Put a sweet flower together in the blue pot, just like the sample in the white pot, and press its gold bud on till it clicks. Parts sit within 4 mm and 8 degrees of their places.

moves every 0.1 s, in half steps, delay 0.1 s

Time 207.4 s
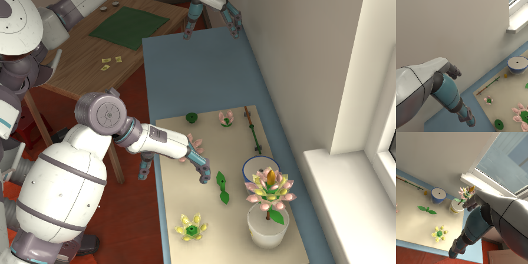C546 R469703414500600500600500497119t521486652i530630654m506630655e384704332 L495686530500600500400500503119t522514652i530370654m506370654e429675630

hold
L502504498
L508514490e503496495
L522536477502498502500e510492488
L533558463502494502500e519488474
L542580453504494501500e526486464
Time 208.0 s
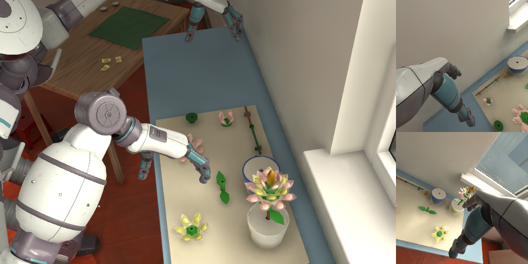C546 R469703414500600500600500498119t521486652i530630654m506630655e383704332 L497689528500600501400500502119t522514652i530370654m506370654e430674629

L546594452506494501500e524480465
L545596458506494499500e523480463
L538592468505494497500e520480465
L530580478504494497500e515484473
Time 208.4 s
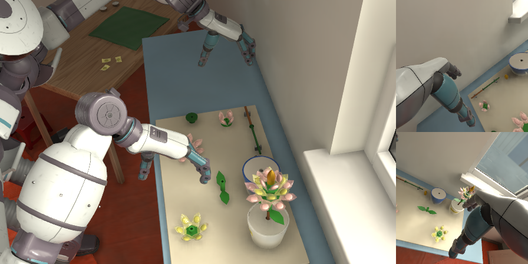C546 R469703414500600500600500497119t521486652i530630654m506630655e384704332 L506706519498600505400498498119t522514652i530370654m506370654e435670621

L522556485504496497500e510486480
L511532494e505498493
Le502500498
hold
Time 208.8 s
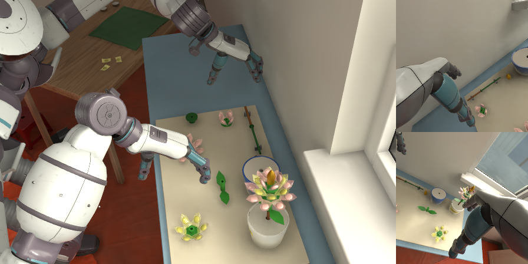C546 R469703414500600500600500498119t521486652i530630654m506630655e384704332 L510718516499600508400499495119t522514652i530370654m506370654e438668617

hold
hold
L507518493t500499500i500501500m500501500
L514534487502498500500t500496501i500504501m500505500
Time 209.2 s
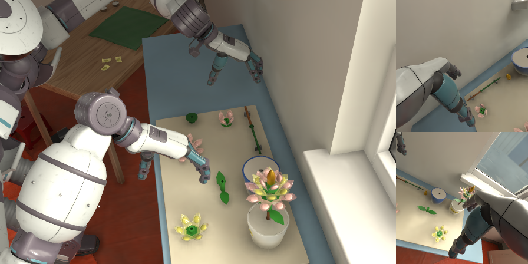C546 R469703414500600500600500498119t521486652i530630654m506630655e384704332 L510718516500600507400500495119t522514652i530370654m506370654e438668617

L517546484t500493501i500507501m500508500
L517542484502498500500t500491501i500509501m500510500
L517544484502498502500t500490500i500510500m500510500e518508476
L517542484502496500500t500490500i500510500m500510500e516508478
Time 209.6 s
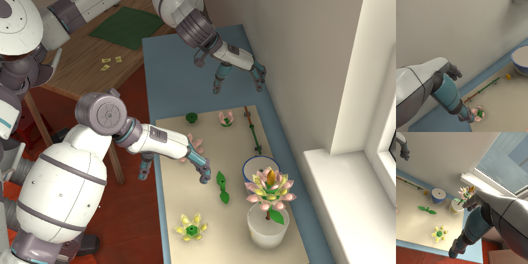C546 R469703414500600500600500497119t521486652i530630654m506630655e384704332 L513726513499600508400500494107t522506653i530379655m506378654e441672614

L517542484502496500500t499489500i500510500m500511500
L515544485502498500500t500489500i500510500m500511500
L517544484502498500500t500489500i500510500m500511500
L517544484502498500500t500489500i500510500m500510500
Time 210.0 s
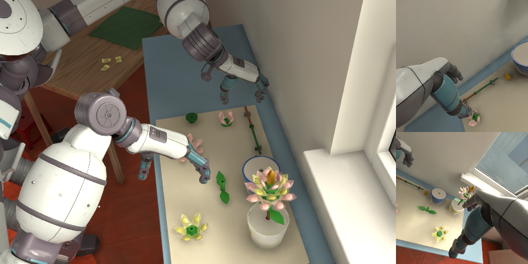C546 R469703414500600500600500497119t521486652i530630654m506630655e384704332 L517734510498600510400499492080t521493653i530392655m506392654e445674609

L517542482502498500500t500490500i500511500m500511500
L515542483502498500500t500490500i500511500m500511500e517510474
L515542485502498500500t500491500i500511500m500511500
L517542484502498500500t500491500i500511500m500511500
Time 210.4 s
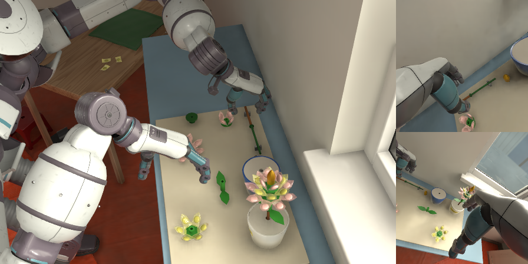C546 R469703414500600500600500497119t521486652i530630654m506630655e384704332 L520743507498599511401499490053t521480653i530406655m506406654e448678604

L517544484502498500500t500491500i500511500m500511500
L517544484502498500500t500490500i500506500m500505500
L515542485502498500500t500495500m500501500
L516540487502496498500t500498499i500505499m500502499
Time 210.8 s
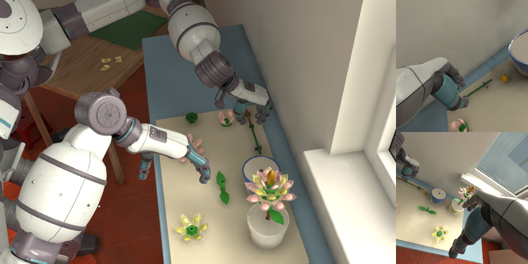C546 R469703414500600500600500497119t521486652i530630654m506630655e384704332 L524752504497599513401499489029t521468653i530419655m506419655e451682599

L510526490502498498500t499500500i500502500m500502500e509506482
Lt500497500i500501500m500502500
Lt500496500i500502500
Lt500499500i500499500
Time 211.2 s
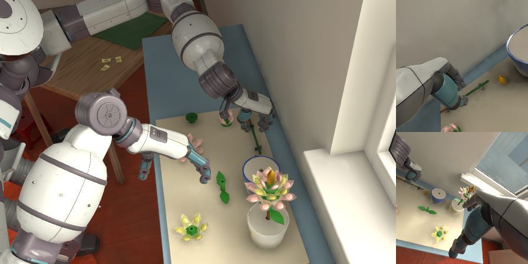C546 R469703414500600500600500498119t521486652i530630654m506630655e384704332 L526757502498599514401500487025t521466653i530421655m506420654e453684595

Lt500499500i500499500
L500510500
L500524500
L500538500
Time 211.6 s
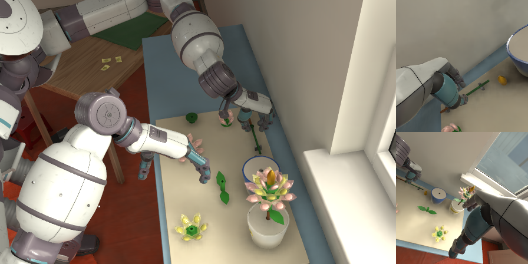C546 R469703414500600500600500498119t521486652i530630654m506630655e384704332 L526758502498599514401500487022t522463653i530421655m506420654e453684595

L502542500
L500536500
L500518500
hold
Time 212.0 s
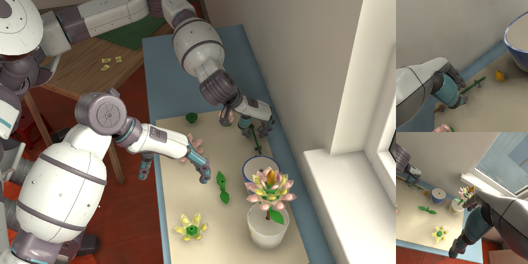C546 R469703414500600500600500497119t521486652i530630654m506630655e384704332 L526765502498599514401500487022t522463653i530421655m506420654e454689595

hold
Lt500497500i500504500m500503500
Lt500496500i500506500m500505500
Lt500496500i500506500m500505500
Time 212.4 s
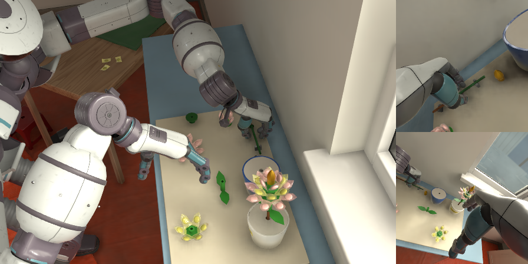C546 R469703414500600500600500498119t521486652i530630654m506630655e384704332 L526766502498599514401500487021t522462653i530422655m506421654e454689595

Lt500496500i500506500m500505500
Lt500496500i500506500m500505500
Lt500496500i500506500m500505500
Lt500496500i500506500m500505500
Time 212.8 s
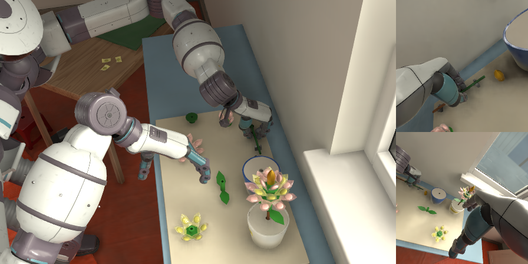C546 R469703414500600500600500498119t521486652i530630654m506630655e384704332 L526766502498599514401500487008t522457653i530430655m506428655e454689595

Lt499501500i500502499m500505500
Lt500499500i500503499m500502500
Lt500495498i500505498m500500499
Lt501492498i500506498m500500499
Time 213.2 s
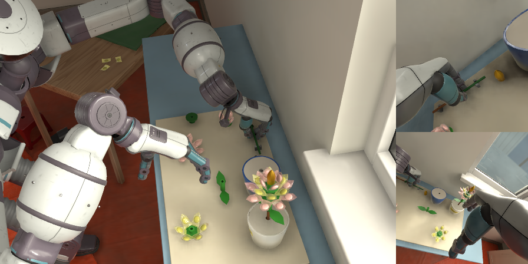C546 R469703414500600500600500498119t521486652i530630654m506630655e384704332 L526766502498599514401500487004t522457654i530432655m506432655e454689595

Lm500501499
Lm500502499
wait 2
L499458496e498474498
L500420490496498499500e494458501
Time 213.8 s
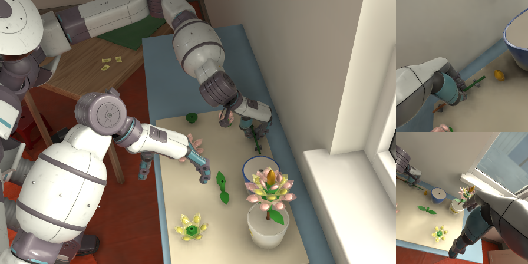C546 R469703414500600500600500498119t521486652i530630654m506630655e384704332 L526766502498599514401500487003t522455653i530433655m506431654e454689595

L498408482485496495500e490464512
L495436476472494491500e487490527
L497456474465494491500
L500460469463494489500
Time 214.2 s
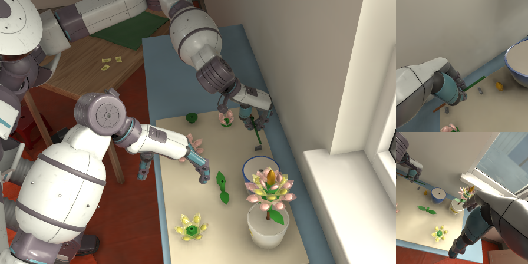C546 R468703414500600500600500498119t521486652i530630654m506630655e383704332 L526751498501600504401502485003t522455653i530433655m506431654e452684597

L499462465463494489500
L496462462463492489500
L495462464463492489500e491520524
L497462464461492487500e491522524
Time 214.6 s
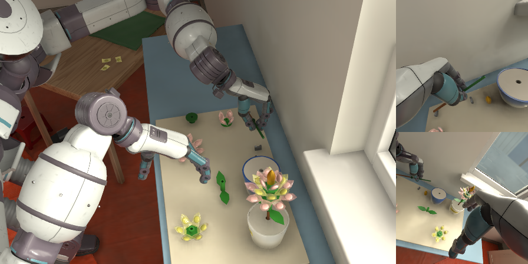C546 R469703414500600500600500498119t521486652i530630654m506630655e383704332 L526743490509597480402505479003t522455653i530433655m506431654e450687603

L497464464461494487500e492522520
L497466464463494489500
L497464464463494489500
L496466462463492487500
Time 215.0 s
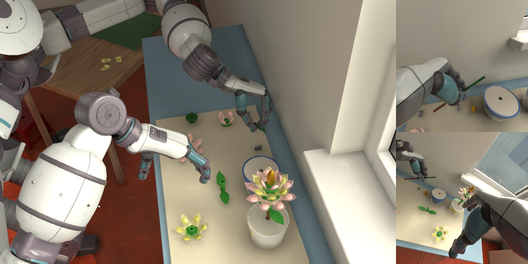C546 R469703414500600500600500498119t521486652i530630654m506630655e384704332 L526735482519588456404507473003t522455653i530433655m506431654e449691607

L496466462461492487500
L496466462463492487500e500540502
L498466462463494489500e502538498
L496466460463494487500e504544491
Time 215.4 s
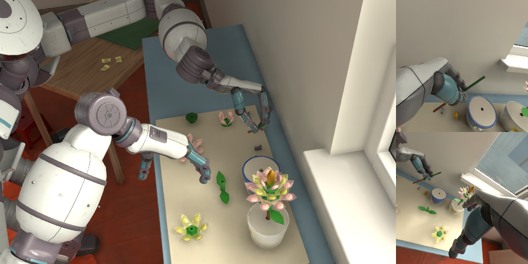C546 R469703414500600500600500498119t521486652i530630654m506630655e383704332 L525727474528572437406507466003t522455653i530433655m506431654e448699608

L496468460461492487500e505552487
L498468460461492487500
L498466458463494489500
L498466458463494489500
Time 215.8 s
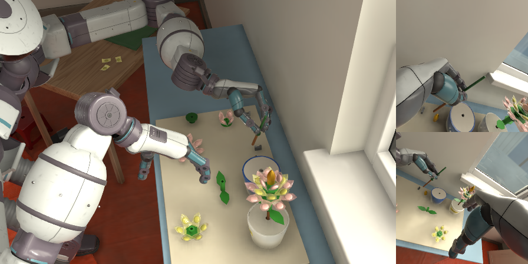C546 R469703414500600500600500498119t521486652i530630654m506630655e384704332 L525719465537551422409505460003t522455653i530433655m506431654e449708606

L497468456463492487500
L497476456463492487500
L499496464467492488500e497608454
L499514474472494491500e487618458
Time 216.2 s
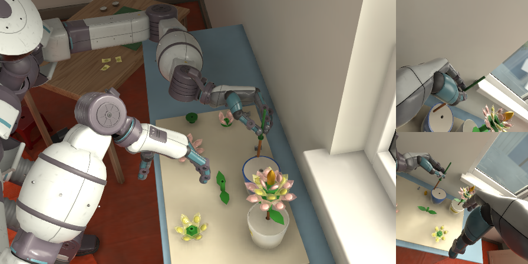C546 R469703414500600500600500497119t521486652i530630654m506630655e384704332 L525711456544528414411502455003t522455653i530433655m506431654e451721599

L499518486483496495500e486588472
Le493538487
L500500500
hold
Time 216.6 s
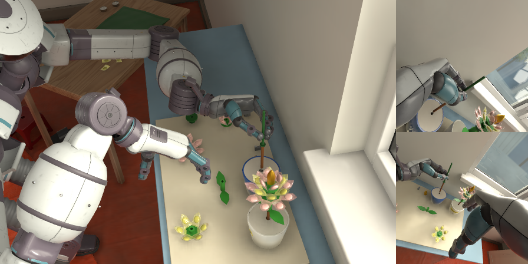C546 R469703414500600500600500498119t521486652i530630654m506630655e384704332 L525712453547515413412500453003t522455653i530433655m506431654e450736593

hold
hold
L502508498
L504514497498500502500e494526491
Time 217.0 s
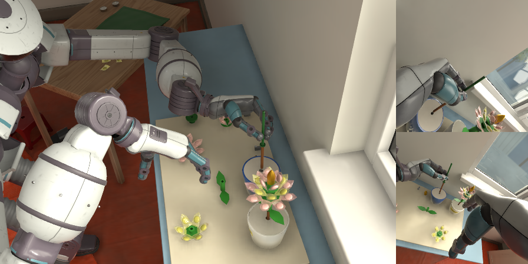C546 R469703414500600500600500498119t521486652i530630654m506630655e384704332 L525713453547515413412500452003t522455653i530433655m506431654e449737593

L502520498e490538490
L500520500500500502500e490538490
L500514500
hold
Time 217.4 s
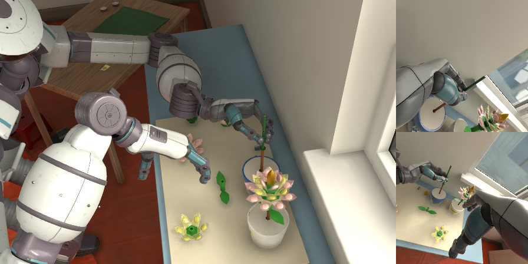C546 R469703414500600500600500498119t521486652i530630654m506630655e384704332 L525716453547515413412499453003t522455653i530433655m506431654e448743591

hold
hold
hold
L500528500e482546489
L500556500e471570487
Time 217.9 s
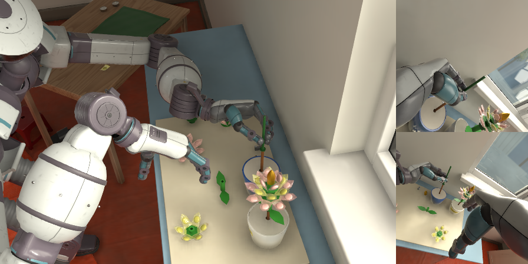C546 R469703414500600500600500498119t521486652i530630654m506630655e384704332 L525717452547515413412499453003t522455653i530433655m506431654e448744591

L500568500e470566494
L500550500t501495499i500504499e482538500
L498530500t500498500i500501500m500501500e490520500
Lt500501500i500499500m500499500
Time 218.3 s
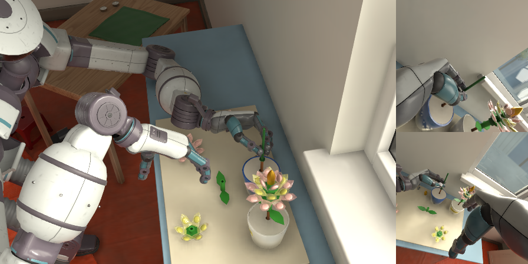C546 R469703414500600500600500498119t521486652i530630654m506630655e384704332 L525728452547515413412499453003t522456653i530433655m506431654e443755589

hold
Li500499500m500499500
Lt500501500i500499500m500498500
Lt500503500i500497500m500497500
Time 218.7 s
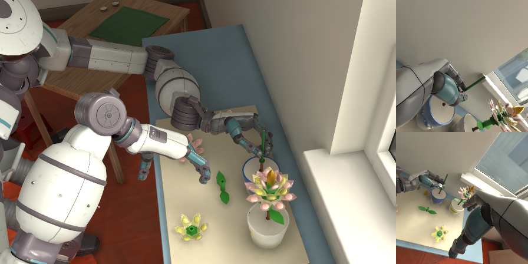C546 R469703414500600500600500497119t521486652i530630654m506630655e384704332 L525729452547515413412499452006t522457653i530431655m506430654e442756589

Lt500506500i500492500m500493500
Lt500508500i500489500m500491500
Lt500505500
Lt500502500
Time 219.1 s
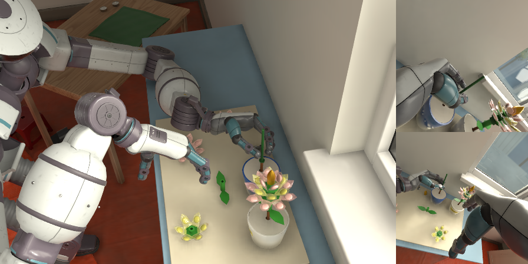C546 R469703414500600500600500497119t521486652i530630654m506630655e384704332 L525729452547515413412499452021t521464654i530422655m506422654e442756589

hold
hold
hold
hold
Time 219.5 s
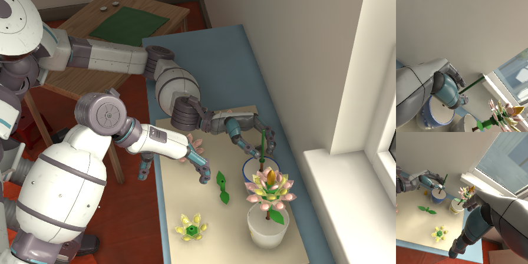C546 R469703414500600500600500498119t521486652i530630654m506630655e384704332 L525729452547515413412499452024t521465653i530420655m506420654e442756589

L500502500e508480509
Le515456515
Le522440520
Le522436518
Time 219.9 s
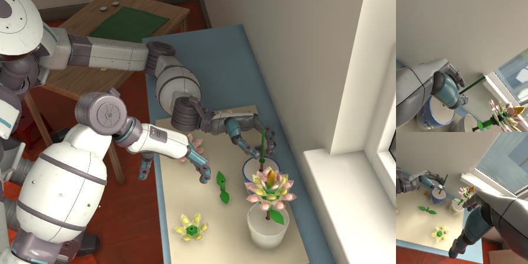C546 R469703414500600500600500498119t521486652i530630654m506630655e384704332 L525729453547515413412499452024t521465653i530420655m506420654e444752591

Le522436516
Le517440515
hold
hold
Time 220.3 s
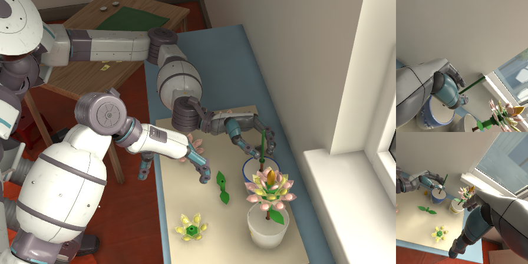C546 R469703414500600500600500498119t521486652i530630654m506630655e384704332 L525729452547515413412499452024t521465653i530420655m506420654e448740594

hold
hold
R514522518500492500500t500502501i500498501m500498500 L487464527e487512519
R528544537500486500500t500505501i500495501m500494500 L472430553e478510541
R537558552500482500500t500508501i500492501m500491500 L463416571504500501500e479480559
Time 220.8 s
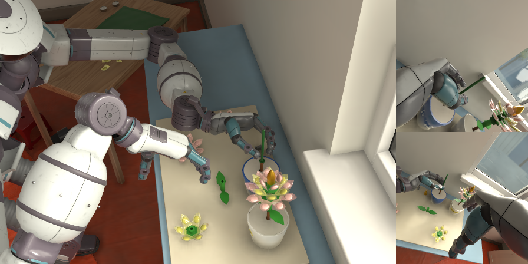C546 R469704414500600500600500499119t521487652i530629654m506630654e384705332 L524727453547515413412498453024t521465653i530420655m506420654e447739595

R537556552500482500500t500510501i500491500m500490500 L462424567509502502500e488446564
R536558548500480500500t500510500i500490500m500490500 L464438556522506506500e494418562
R536558546500480500500t500510500i500490500m500490500 L466454544533508510500e497402556
R536556548500482500500t500510500i500490500m500489500 L467460539537510511500e497392545
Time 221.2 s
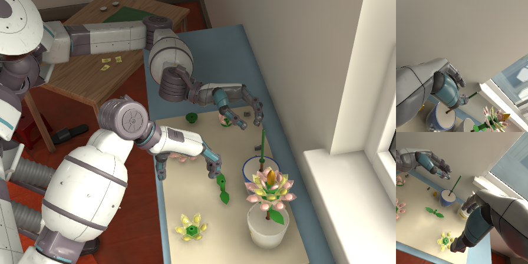C546 R477716425499600500599501512098t522499653i530617655m506618654e391710336 L517712467546522414412500453024t521465653i530420655m506420654e444731607

R534556548500482500500t500511500i500490500m500489500 L465464542539510513500
R534558548502482500500t500511500i500490500m500489500 L465464542539510513500
R536556548502482498500t500510500i500490500m500489500 L465464542539510513500
R536558546500482498500t500510500i500489500m500489500 L465466540542508514500
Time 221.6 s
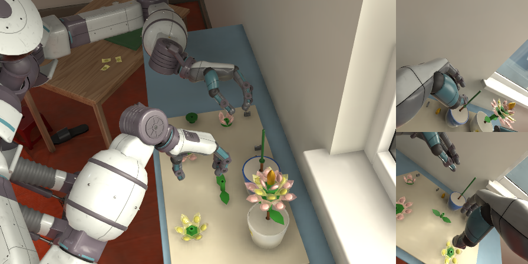C546 R483727435499600499597502525071t522512653i530604655m506604654e398716340 L509706475538546420409504459024t521465653i530420655m506420654e443712616

R536556548500480498500t500509500i500489500m500489500 L467464539542508514500e491408516
R536556548500482500500t500509500i500489500m500490500 L467464539539510513500e488412513
R534558548502482500500t500509500i500489500m500490500 L467466539539510513500e487416509
R531560545502484500500t500510500i500494500m500490500 L465466540539510513500
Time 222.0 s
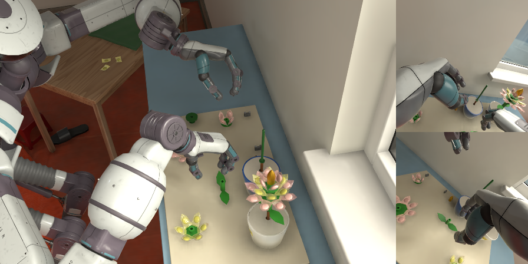C546 R491739444499600499593502537046t522524653i530590655m506590655e405723346 L502700483528569434406506466024t521465653i530420655m506420654e441695620

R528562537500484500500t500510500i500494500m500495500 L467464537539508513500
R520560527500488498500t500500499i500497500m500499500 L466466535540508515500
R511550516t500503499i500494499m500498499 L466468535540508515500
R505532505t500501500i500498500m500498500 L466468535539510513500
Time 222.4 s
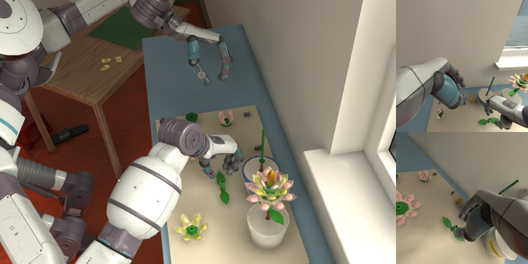C546 R496751452498600499588502547028t522534653i530581655m506582655e410729351 L495694492518586453404506473024t521465653i530420655m506420654e439681620

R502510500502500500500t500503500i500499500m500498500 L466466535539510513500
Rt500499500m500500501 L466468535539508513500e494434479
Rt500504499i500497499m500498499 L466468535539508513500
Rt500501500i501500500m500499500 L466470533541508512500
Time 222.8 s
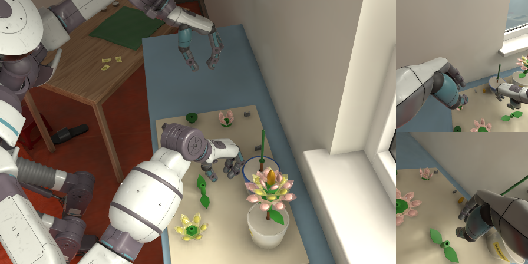C546 R497755453499600500588501548024t522535653i530579655m506580655e409731351 L487688501508597477402503480024t521465653i530420655m506420654e438669617

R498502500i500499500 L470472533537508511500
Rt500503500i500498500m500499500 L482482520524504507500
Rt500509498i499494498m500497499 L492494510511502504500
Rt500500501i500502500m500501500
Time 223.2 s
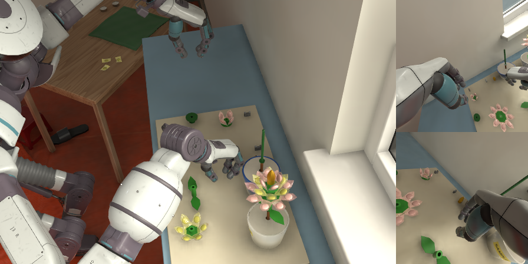C546 R496755453499600500588501548021t522536653i530577654m506579654e409731351 L480683508500600499401500486024t521465653i530420655m506420654e436660614

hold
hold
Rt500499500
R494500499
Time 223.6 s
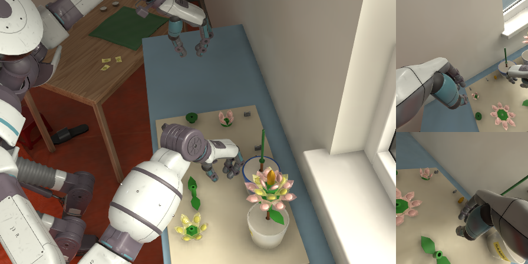C546 R497755453499600500588501548022t522537654i530579654m506579654e409731351 L480683508500600501401500486024t521465653i530420655m506420654e437660614

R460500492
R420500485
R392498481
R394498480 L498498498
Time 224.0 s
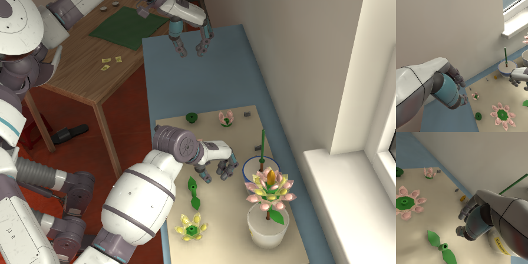C546 R489755451499600500588501548022t522537653i530579654m506580654e404730347 L481684508500600500401500486024t521465653i530420655m506420654e437660614

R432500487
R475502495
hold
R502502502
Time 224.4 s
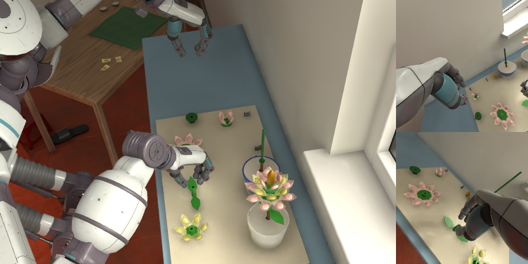C546 R475755448500600500588500548022t522537653i530579654m506580654e394728340 L480683508500600501401500486024t521465653i530420655m506420654e437660614

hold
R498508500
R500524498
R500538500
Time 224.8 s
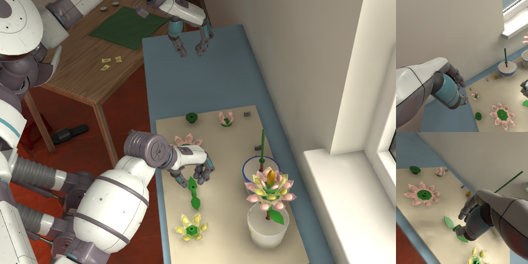C546 R475755449499600500588501548022t522537653i530579654m506580654e394728340 L480683508500600501401500486024t521465653i530420655m506420654e437660614

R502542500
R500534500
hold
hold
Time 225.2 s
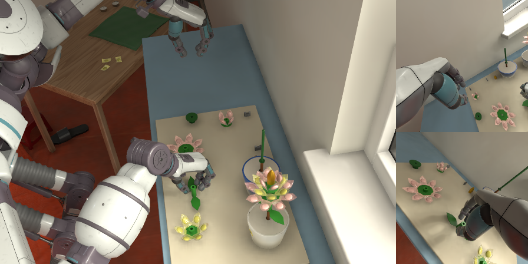C546 R475763449499600500588501548022t522537653i530579654m506580654e392731340 L480683508500600501401500486024t521465653i530420655m506420654e437660614

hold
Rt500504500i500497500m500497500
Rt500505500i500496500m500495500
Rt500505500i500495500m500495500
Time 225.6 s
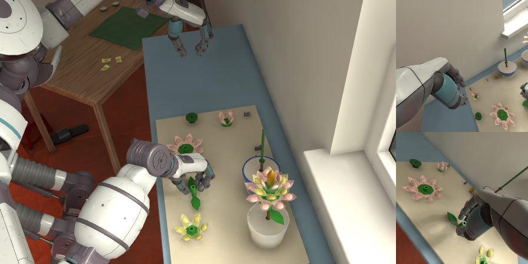C546 R475763449499600500588501548018t522539653i530578655m506578654e392731340 L480683508500600501401500486024t521465653i530420655m506420654e437660614

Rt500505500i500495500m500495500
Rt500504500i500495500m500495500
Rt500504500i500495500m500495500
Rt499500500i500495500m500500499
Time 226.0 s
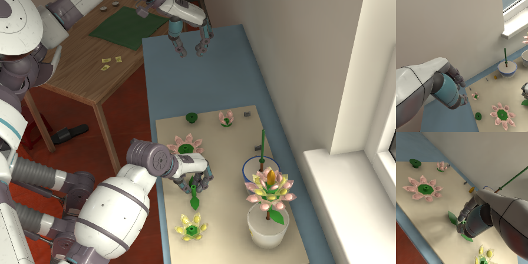C546 R475763449499600500588501548007t522544654i530571655m506572655e392731340 L480683508500600501401500486024t521465653i530420655m506420654e437660614

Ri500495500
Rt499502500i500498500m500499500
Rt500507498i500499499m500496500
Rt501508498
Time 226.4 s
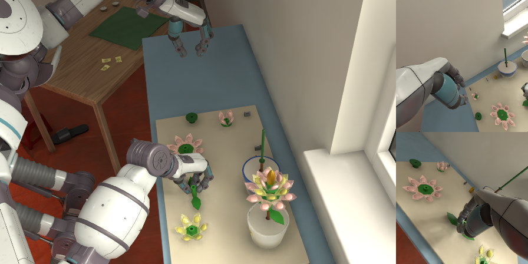C546 R475763449499600500588501548006t521544654i530567655m506572655e392731340 L480683508500600501401500486024t521465653i530420655m506420654e437660614

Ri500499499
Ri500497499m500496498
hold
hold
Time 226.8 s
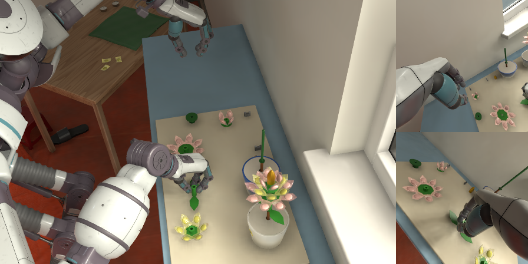C546 R475763449499600500588501548003t522546653i530568654m505571655e392731340 L480683508500600501401500486024t521465653i530420655m506420654e437660614

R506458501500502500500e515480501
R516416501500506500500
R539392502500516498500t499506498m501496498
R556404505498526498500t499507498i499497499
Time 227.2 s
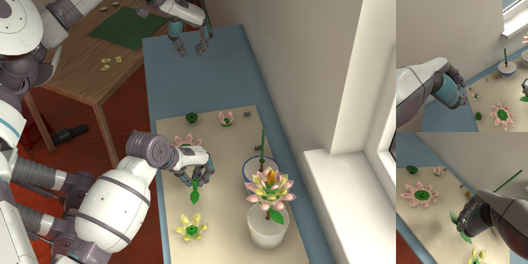C546 R477753449499600500589501545003t522546653i530567654m505571655e395728341 L480683508500600501401500486024t521465653i530420655m506420654e437660614

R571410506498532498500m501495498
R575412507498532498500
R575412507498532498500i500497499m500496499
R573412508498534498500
